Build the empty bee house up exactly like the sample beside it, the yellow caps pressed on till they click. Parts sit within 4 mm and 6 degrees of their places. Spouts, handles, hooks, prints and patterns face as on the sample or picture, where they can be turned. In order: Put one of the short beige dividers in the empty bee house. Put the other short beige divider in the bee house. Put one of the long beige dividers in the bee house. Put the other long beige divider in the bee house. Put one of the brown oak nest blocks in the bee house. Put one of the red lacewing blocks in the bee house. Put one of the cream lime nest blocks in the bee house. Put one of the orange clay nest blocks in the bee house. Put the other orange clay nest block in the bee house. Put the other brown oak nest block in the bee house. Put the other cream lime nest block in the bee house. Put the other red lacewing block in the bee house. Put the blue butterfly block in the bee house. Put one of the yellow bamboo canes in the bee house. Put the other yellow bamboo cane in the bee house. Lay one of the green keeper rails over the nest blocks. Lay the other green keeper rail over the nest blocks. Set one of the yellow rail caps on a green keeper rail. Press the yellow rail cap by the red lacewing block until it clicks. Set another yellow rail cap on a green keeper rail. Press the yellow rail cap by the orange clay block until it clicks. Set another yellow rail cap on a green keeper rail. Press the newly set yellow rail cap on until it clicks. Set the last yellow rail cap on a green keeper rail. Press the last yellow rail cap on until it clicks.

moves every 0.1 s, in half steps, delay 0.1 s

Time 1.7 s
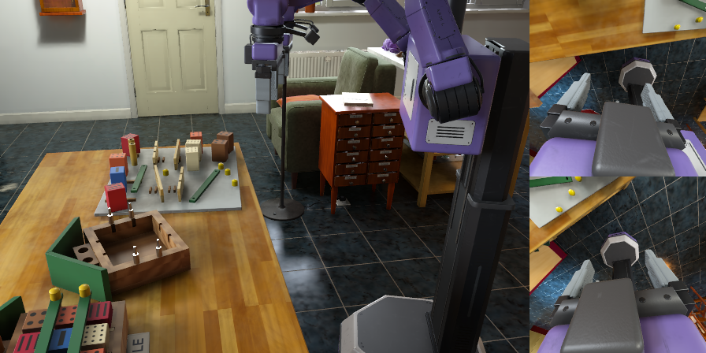C525 R517586597500600500515500599094e580524652 L506576496500600500515500599094e583509529

hold
B504500502
B514500506
B527500511
B540501517
B551501521
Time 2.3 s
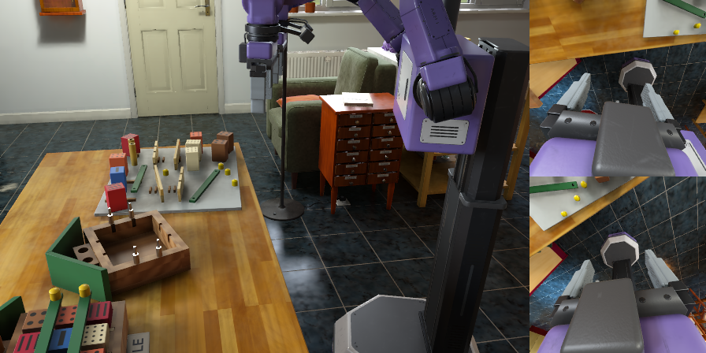C525 R507585595499600500512500599094e567523652 L500575493499600500512500599094e574509529

L491504498 B558501523
B562501524
B563502527
B560502526
B554501522
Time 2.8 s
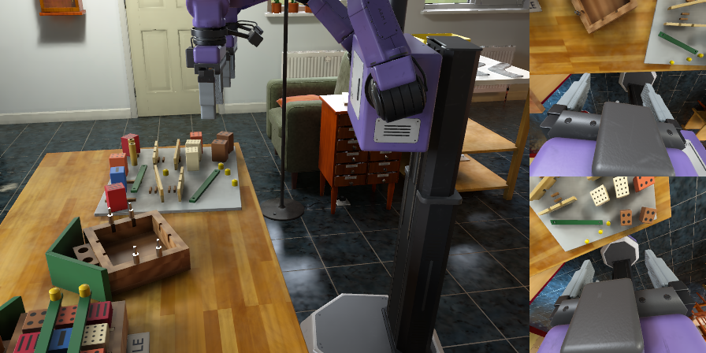C525 R472586586500600500503500600094e527524648 L474576484500600500503500600094e546509526

B546501516
L505498503 B535501514
B522500509
B509500501
B501500492
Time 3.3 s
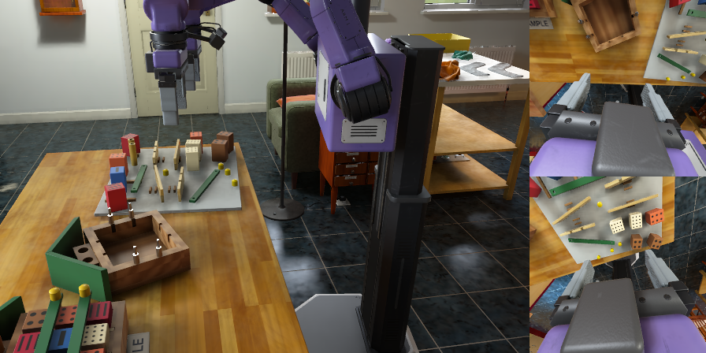C525 R454586581501600500499500600094e508524646 L460576479500600500499500600094e531509525

B499500479
R503498503 B499500464
L495500504 B500500451
R495502506 L493502506 B500500440
L497500505 B500500432
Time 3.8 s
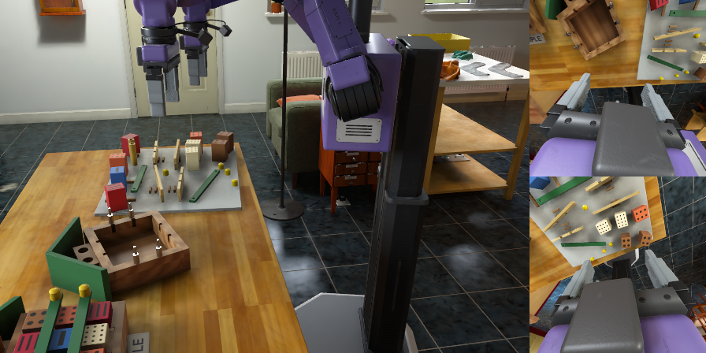C525 R458586598500600500513500599094e520524655 L450576497500600500513500599094e526509531

R503498503 B500500427
B500500425
B500500426
B500500430
B500500437
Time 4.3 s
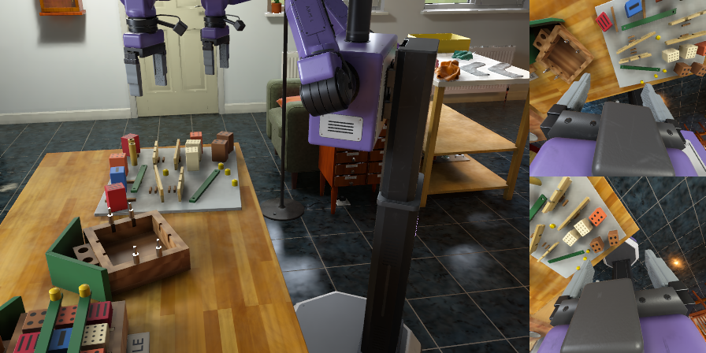C525 R470586630500600500539500592094e545524667 L435576534500600500539500592094e517509547

R501500498 B500500446
B500500458
B500500472
R499500496 L499500496 B500500487
R496500495 L498500494
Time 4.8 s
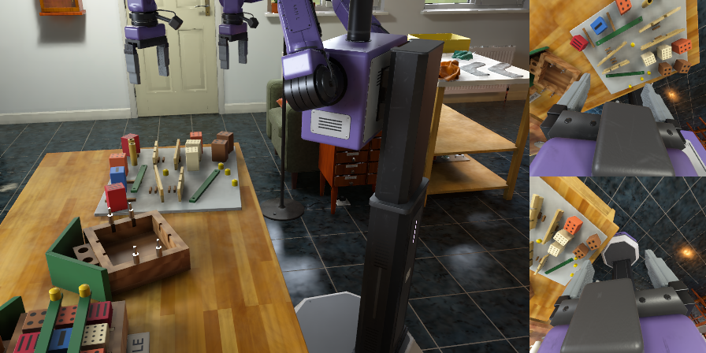C525 R480586644500600500551500586094e559524671 L432576554500600500551500586094e515509555

hold
hold
hold
hold
hold
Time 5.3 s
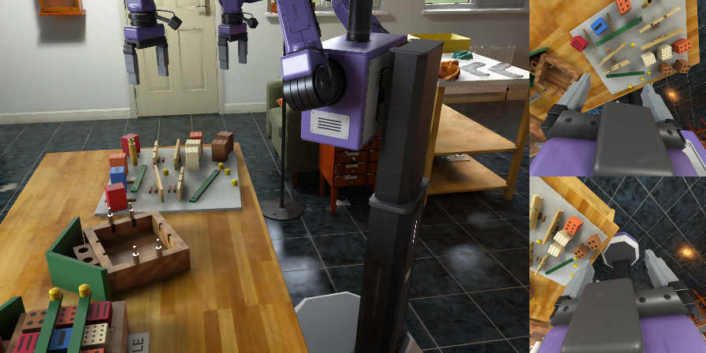C525 R479586643500600500551500586094e558524670 L431576553500600500551500586094e515509555

hold
R504500515500506500500 L498508507500502500460
R511500530500512500500 L496520516500506500460
R516500549500520500500 L492540536500514500460e483504499
R522500560500524500500 L486558554500522500467e475506499
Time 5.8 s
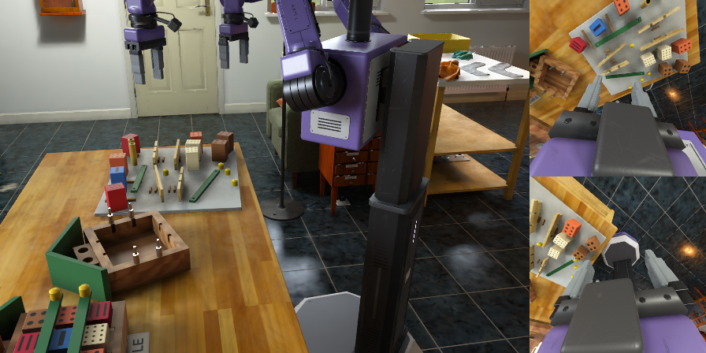C525 R480586647500600500556500583094e560524672 L431579555500600500554500584046e514510555

R524500570500528500500 L483574570500534500500e466512504
R525500574500530500500 L480584574500542500500e456514500
R526500578500532500500 L480584576500546500500e453520503
R528500582500534500500 L480580574501546502500
R529500585500534500500 L481578572501548502500
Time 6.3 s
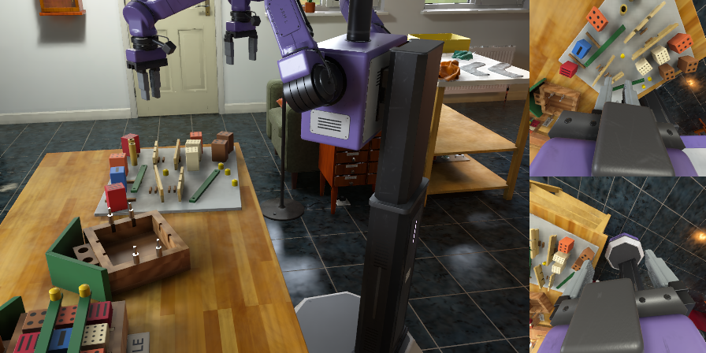C525 R486586663500600500573501568094e568524678 L427595570501600500576500565022e504513556

R529498585500534500500 L481576572501548502500
R528500583499534498500 L483578570500548500500
R527500580501532498500 L481580570502548499500
R523500574501530498500 L481586570502546499500
R522500569502528499500 L482588568501544502500
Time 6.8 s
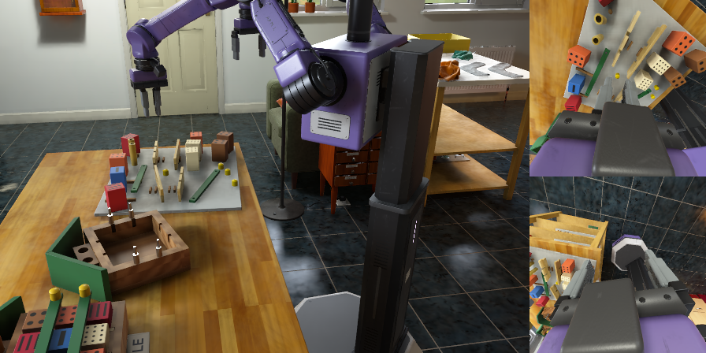C525 R492586680500600500587500549094e575526683 L422612586501600500594499535022e494522561

R520500561500524500500 L486584558501536502500
R519500551500520500500 L490574545501528502500e471548529
R514500533500514500500 L494556529501518502500
L496540514500512500500
L497522505
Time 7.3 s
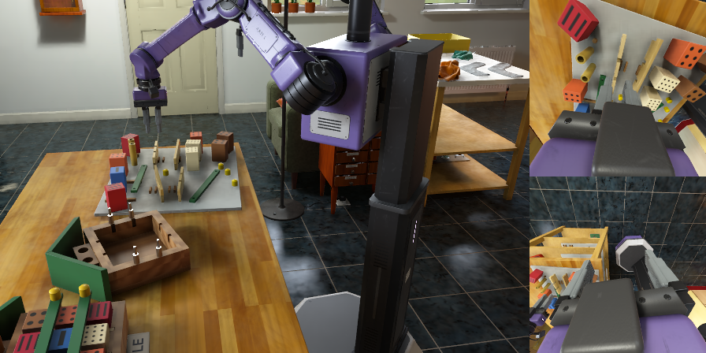C525 R495586690500600499593500536094e579527686 L420627595500600499599500516022e488531566

hold
hold
hold
hold
hold
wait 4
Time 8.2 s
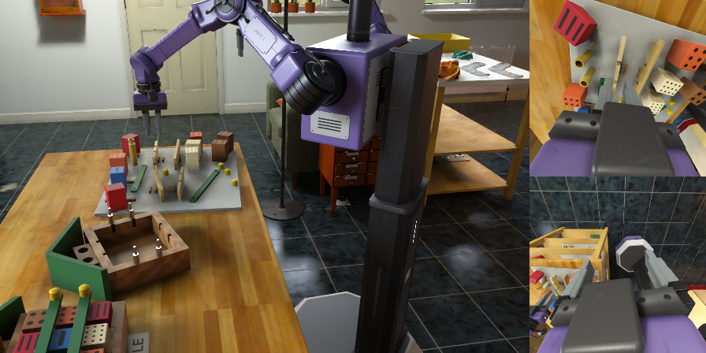C525 R495586690500600500593500536094e579527685 L420628595500600500599500515022e487532566

L500510500
L499524498
L499548498
L498564499502500501500
L500568500
L500560500
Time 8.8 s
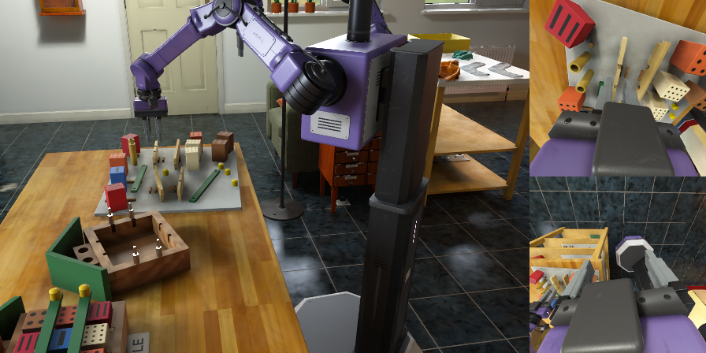C525 R495586690500600500593500536094e579527685 L420637595500600500599500515022e484536567

L500546500500500500500
L500532500
L500518500
hold
hold
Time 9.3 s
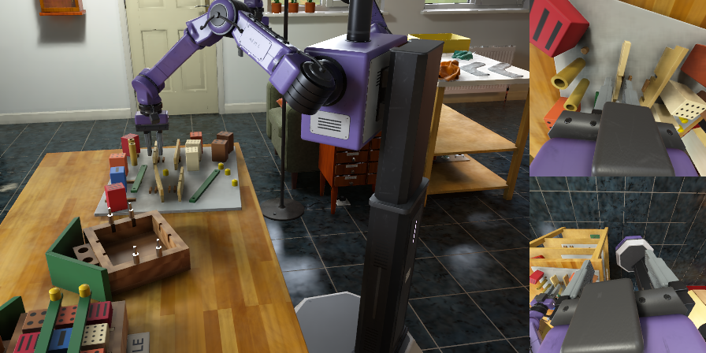C525 R495586690500600500593500536094e579527685 L420645595500600500599500515022e482540568

L500500500500500500484
hold
hold
hold
hold
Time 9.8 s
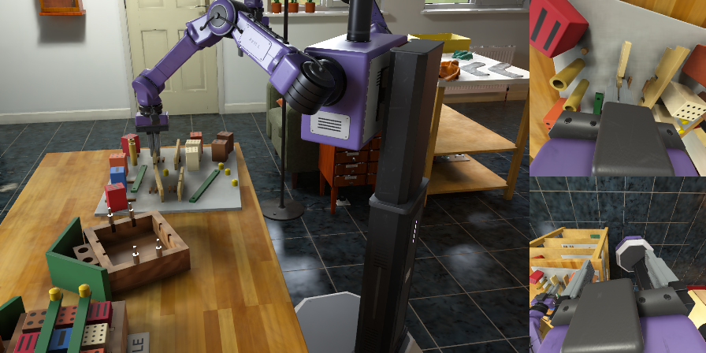C525 R495586690500600500593500536094e579527685 L420645595500600500599500515006e482540568

hold
L500488500
L499474498
L501446496500502500500
L504422484500506500500e525454487
L505404461500512500500
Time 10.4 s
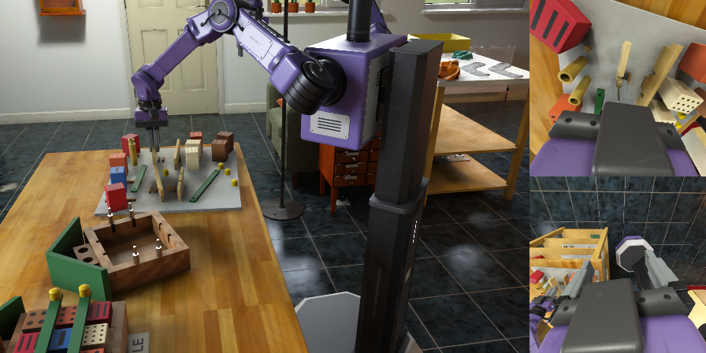C525 R495586690500600500593500536094e579527685 L420638594500600500599500514006e484536567

L507400431500520500500
L511414401500526500500
R499498498 L514436382500530500500
L516460366499534498500
L517476362499536498500
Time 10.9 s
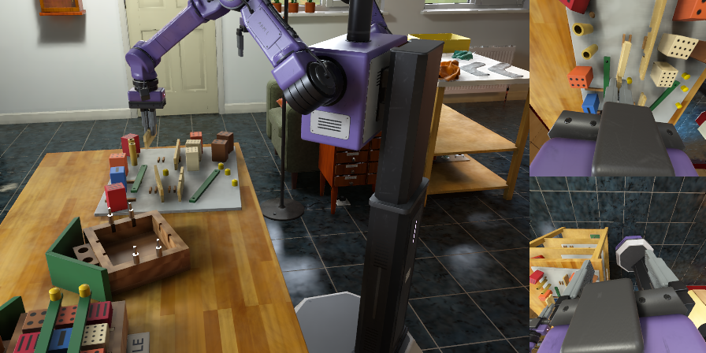C525 R495586690500600500593500536094e579527685 L422621574499600501600501495006e490520554

L515488358499540498500e508460419
L515496358498542501500
L515500358498542501500
L515500358498542501500
L515500358500544500500
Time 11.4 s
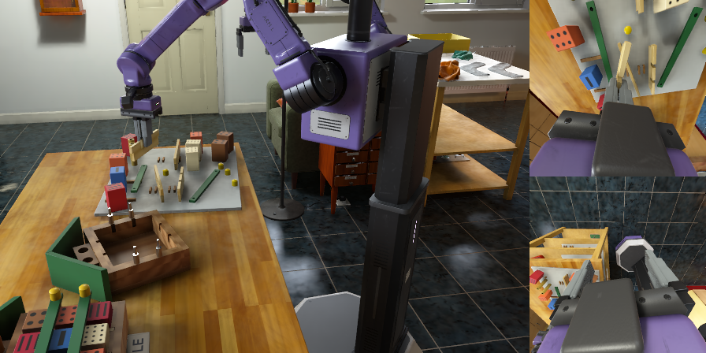C525 R495586690500600500593500536094e579527685 L425619544500600501594501466006e492513535

L517500358500544500500
L515500358498544501500
L515500358498542501500
L516502360498542499500e514502425
L516502360498540499500e510504449
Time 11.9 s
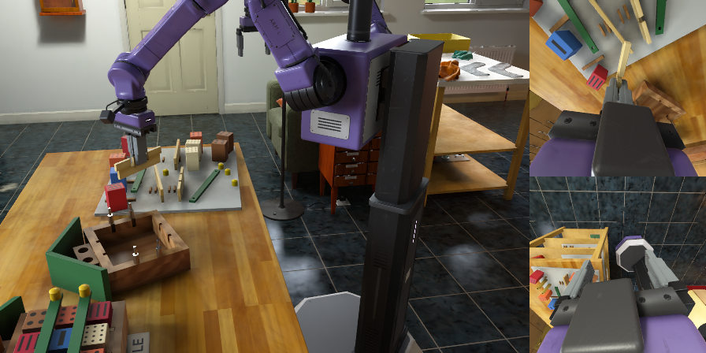C525 R495586690500600500593500536094e579527685 L429619514500600501578501438006e495512514

L515500358498538501500e506504469
L515500358498534501500e503506468
L515500363498532501500e505512453
L515504371498528501500e500516450
L512510388500522500500e495518460
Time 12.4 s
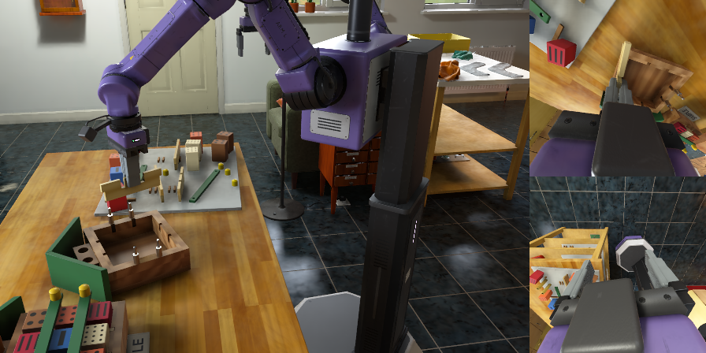C525 R495586690500600500593500536094e579527685 L432620485500600501560501420006e496514504

L509514408500516500500
L505516438498510501500
L504516463498506501500
hold
hold
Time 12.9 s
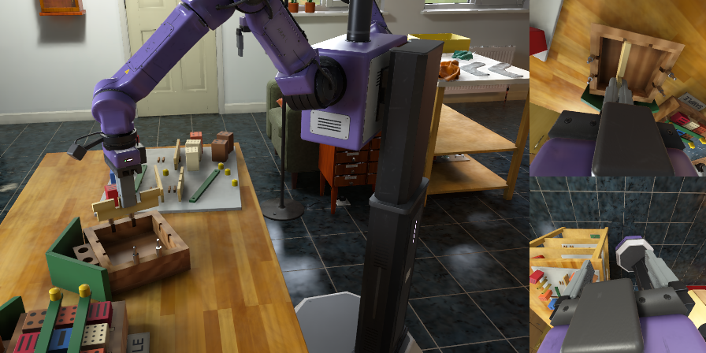C525 R495586690500600500593500536094e579527685 L433623472500600501553501415006e495517499

hold
L500500500
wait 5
L500500500
hold
L500504500
L498514499
L496530499
L496548499
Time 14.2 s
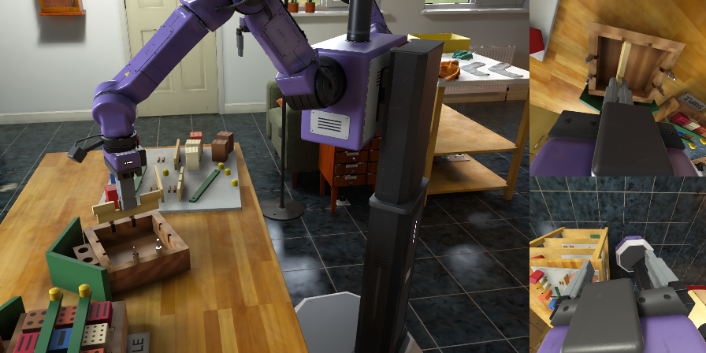C525 R495586690500600500593500536094e579527685 L433625471500600500553500415006e493518498

L496556499
L498554499
L500546500
L502542499
L502540501
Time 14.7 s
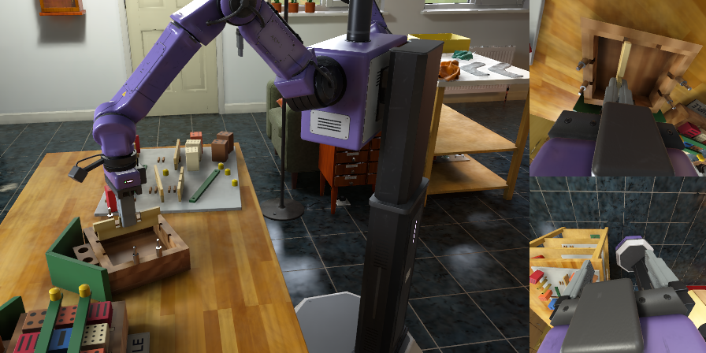C525 R495586690500600500593500536094e579527685 L433636471500600500553500415006e488523495

L500540500
L500538500
L500532500
L500522500
L500512500
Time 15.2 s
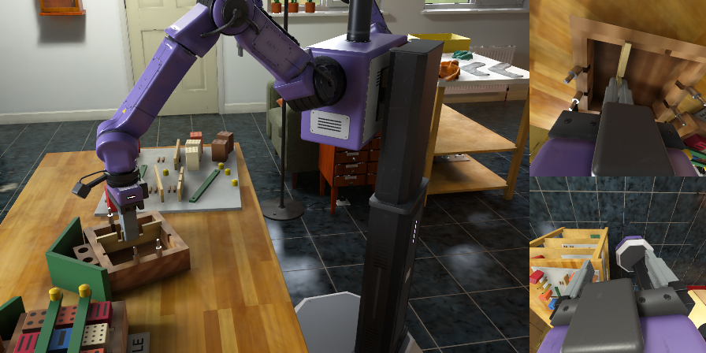C525 R495586690500600500593500536094e579527685 L433644471500600500553500415006e485527494

hold
hold
hold
L500500500499500498510
hold
hold
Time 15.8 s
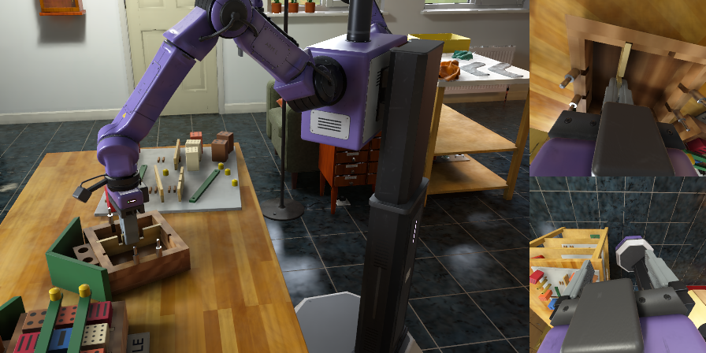C525 R495586690500600500593500536094e579527685 L433645471500600500553500415016e485528494

hold
L502494499
L502486499
L501468502
L502446506
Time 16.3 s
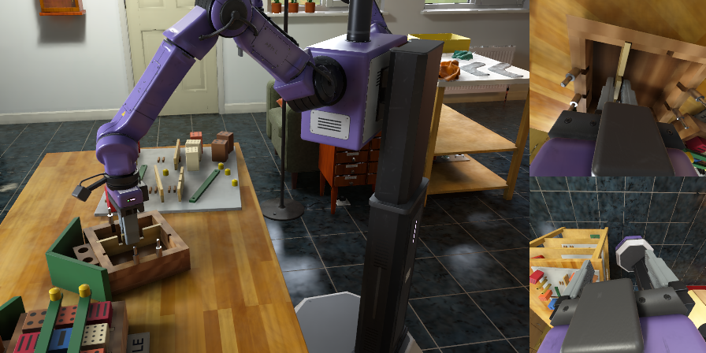C525 R495586690500600500593500536094e579527685 L433643471501600500553500415016e486527494

L504430522501492502500e527456536
L512422551500480500500e531444558
L518430578500468500500
L521446596500460500500
L522466600500456500500
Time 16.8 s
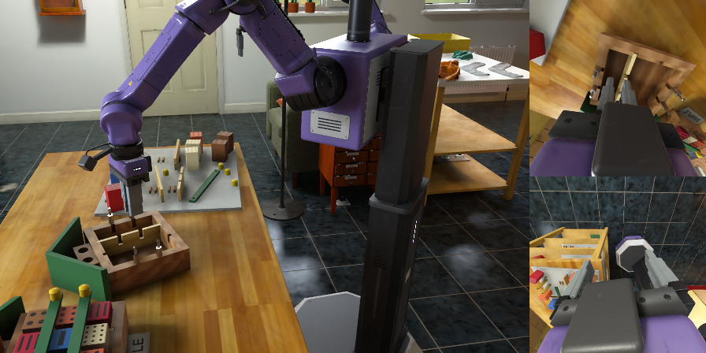C525 R495586690500600500593500536094e579527685 L435628482500600500566500425016e492516506

L522480598500456500500
L521488594501456498506
L520494590501456498500
L519496588502456499500
L519498586500456500500e513490575
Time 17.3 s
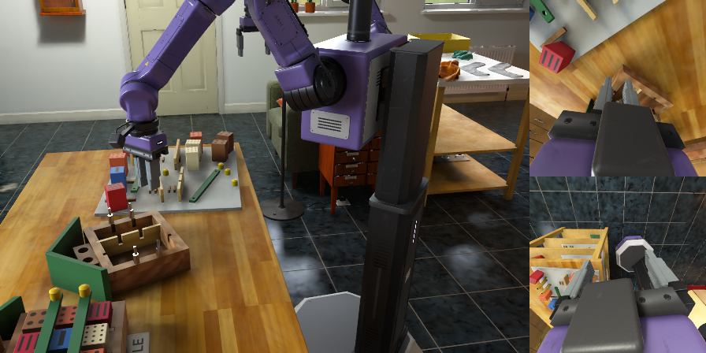C525 R495586690500600500593500536094e579527685 L439625502500600500586500450022e495510521

L520500586500456500500e514492577
L521500588500456500500
L522500590502456499500
L520502592502456499500
L521502596502456499500
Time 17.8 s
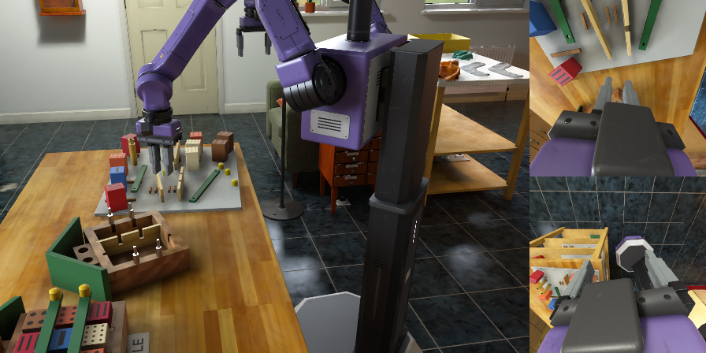C525 R495586690500600500593500536094e579527685 L443625521500600500598500480022e499509537

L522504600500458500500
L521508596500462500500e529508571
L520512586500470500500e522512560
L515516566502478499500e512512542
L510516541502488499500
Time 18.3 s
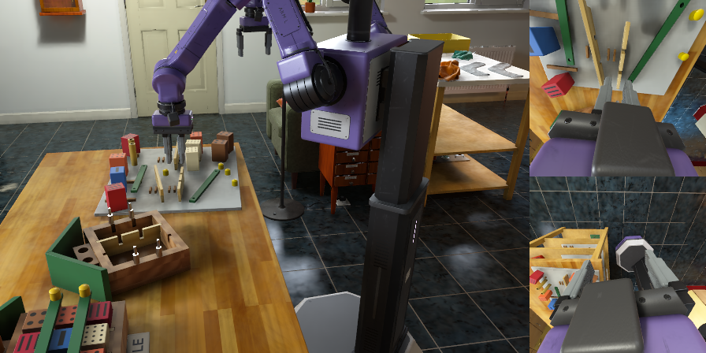C525 R495586690500600500593500536094e579527685 L448627541500600499600500507022e504511551

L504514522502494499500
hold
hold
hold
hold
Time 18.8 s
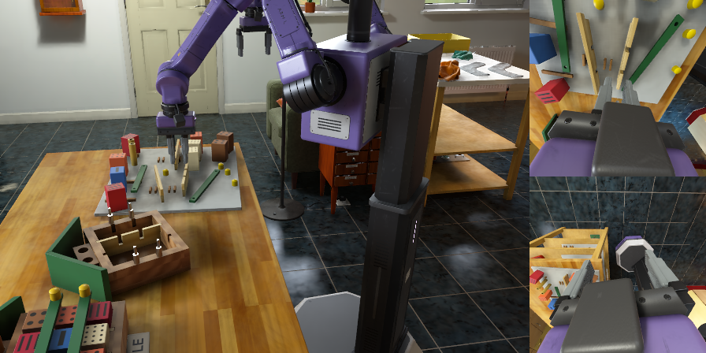C525 R495586690500600500593500536094e579527685 L448629543500600500600500509022e504512552

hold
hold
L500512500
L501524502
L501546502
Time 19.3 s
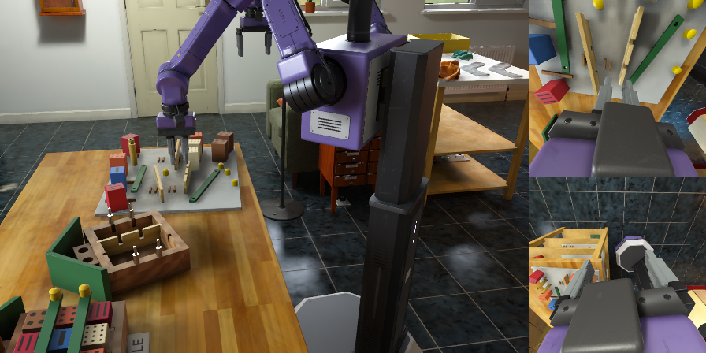C525 R495586690500600500593500536094e579527685 L448630543500600500600500509022e503512552

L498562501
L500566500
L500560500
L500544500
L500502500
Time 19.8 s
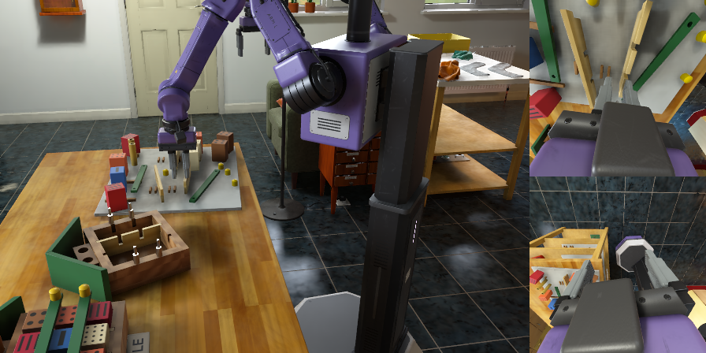C525 R495586690500600500593500536094e579527685 L448640543500600500600500509022e496516552

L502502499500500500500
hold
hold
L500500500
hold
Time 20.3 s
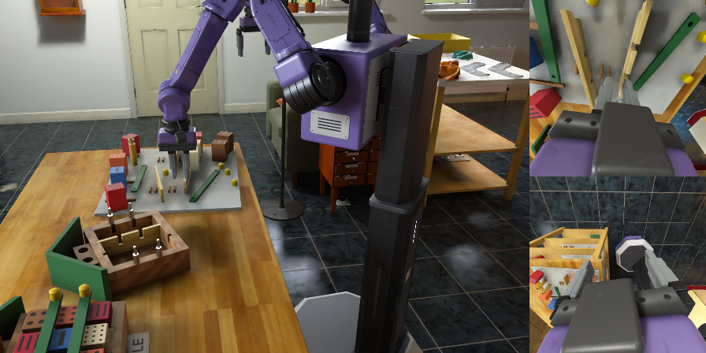C525 R495586690500600500593500536094e579527685 L448640543500600500600500509022e495516552

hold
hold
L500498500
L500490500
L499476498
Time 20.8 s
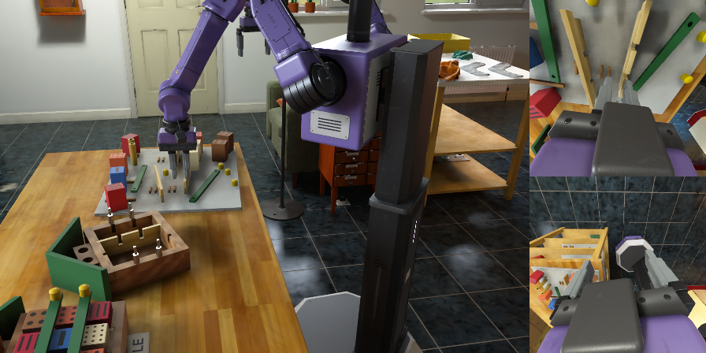C525 R495586690500600500593500536094e579527685 L448639544501600500600500509022e496516552

L499458498
L499446498
L499448498
L499460498
hold
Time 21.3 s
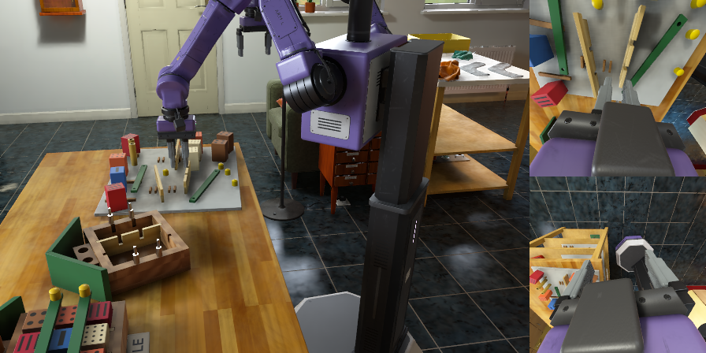C525 R495586690500600500593500536094e579527685 L448630543500600500600500509022e503512551

L500492500
L500498500
hold
hold
L503500512
L505500524
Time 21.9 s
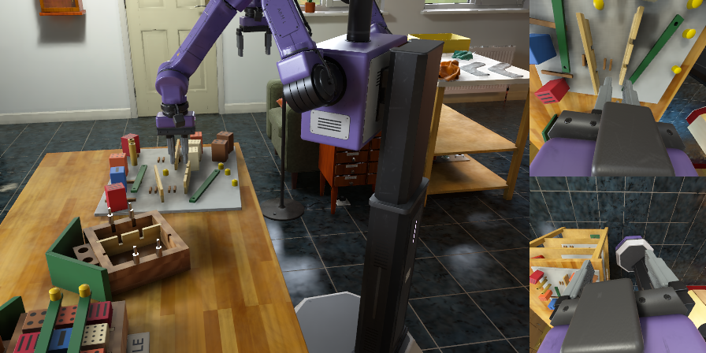C525 R495586690500600500593500536094e579527685 L448629543500600500600500509022e504511551

L510500543500504500500
L514500554e523504529
L513500552501504502500
L510500541501504502500
hold
